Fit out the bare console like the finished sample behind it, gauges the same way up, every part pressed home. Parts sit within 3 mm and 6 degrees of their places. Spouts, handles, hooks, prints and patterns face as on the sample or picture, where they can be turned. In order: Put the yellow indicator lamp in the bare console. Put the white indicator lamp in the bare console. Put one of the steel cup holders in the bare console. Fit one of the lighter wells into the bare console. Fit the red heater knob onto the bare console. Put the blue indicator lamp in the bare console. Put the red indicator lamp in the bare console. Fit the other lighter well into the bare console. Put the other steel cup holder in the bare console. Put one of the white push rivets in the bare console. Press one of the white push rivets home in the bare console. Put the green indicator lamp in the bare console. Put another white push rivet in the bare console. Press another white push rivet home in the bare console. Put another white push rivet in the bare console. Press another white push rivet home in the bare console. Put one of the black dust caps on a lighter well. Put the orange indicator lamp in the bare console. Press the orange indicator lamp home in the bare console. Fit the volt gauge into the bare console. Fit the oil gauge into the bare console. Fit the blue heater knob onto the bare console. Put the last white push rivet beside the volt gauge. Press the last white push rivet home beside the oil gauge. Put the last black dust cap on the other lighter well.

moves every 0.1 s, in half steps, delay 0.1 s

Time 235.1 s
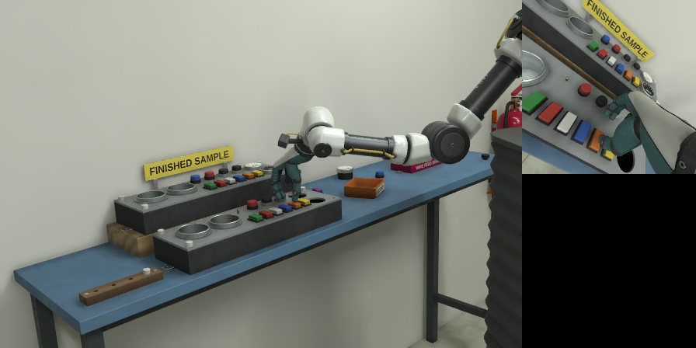C514 R510612631499600498434500575035t514522624i524572625m507573625r490540566l479539560e605577610

R503512498t503497501
R503488501
R503456505503498501500t502496500
R511434521504490502500t500488499i500511500m500511500
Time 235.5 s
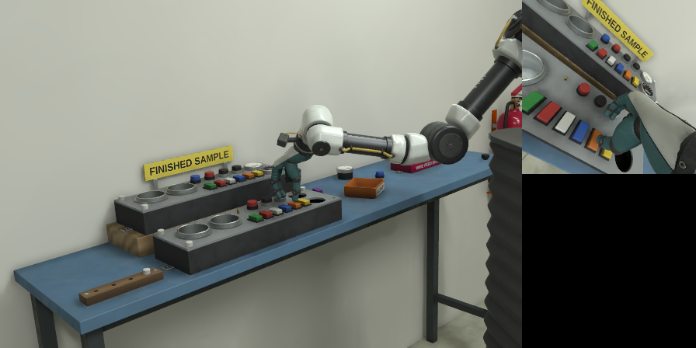C514 R510608632500600499433501574038t517519625i524572625m507573625r490540566l479539560e605577610

R524440549503478501500t499486499i500516500m500515500
R531458563500472500500t498488499i500514500
R529472563500472500500t499494500
R522482548500478500500
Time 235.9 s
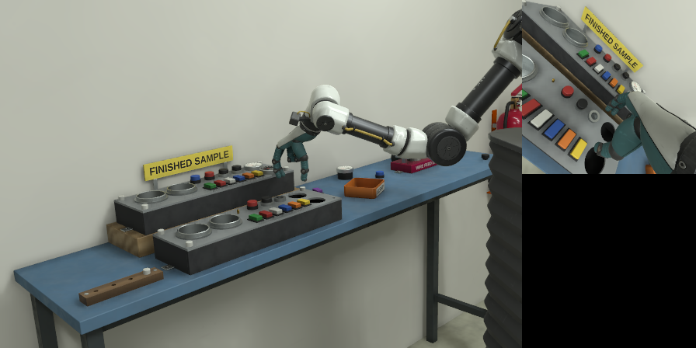C514 R515599644500600500421500561066t515506624i524587625m507587625r490540566l479539560e609581622

R514488529500486500500
R508492512500492500500
R504494502
hold
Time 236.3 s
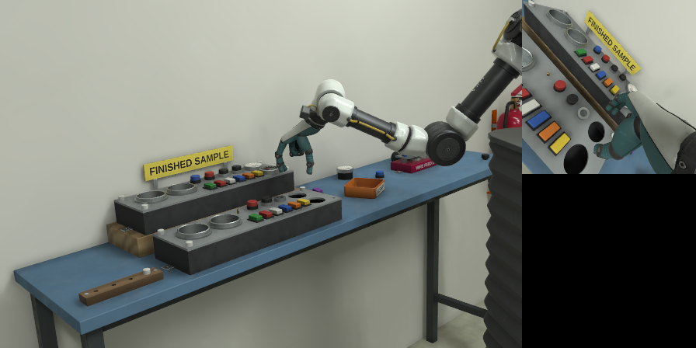C514 R517598649500600500416500555067t515505625i524588625m507587625r490540566l479539560e610581627

hold
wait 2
R503498501
hold
hold
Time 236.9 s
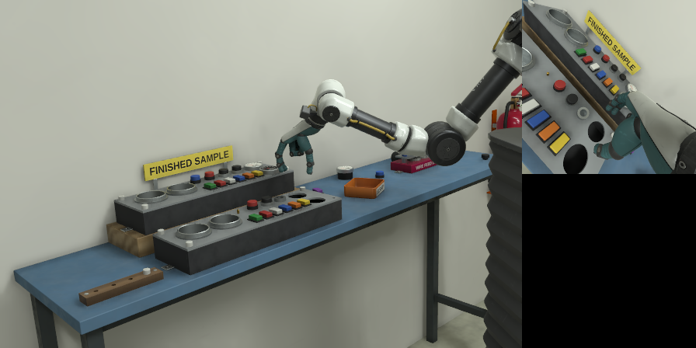C514 R517598649500600500416500555067t515505625i524588625m507587625r490540566l479539560e611582628

hold
B499499500
B497497498
B494494496
B490491494
